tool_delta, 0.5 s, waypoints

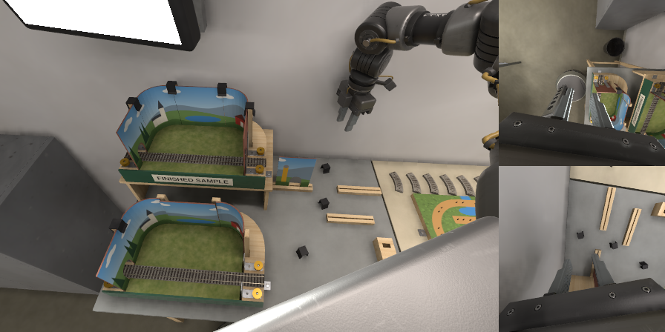R 301 512 575, 0 100 -1, 29 -1 -96, 38. L -472 271 51, 0 100 0, 26 -1 97, 31. Base. Head -20 52. Camera 769, 0 79 62, 100 0 0

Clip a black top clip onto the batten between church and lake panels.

R501498703501500500500 L500500500
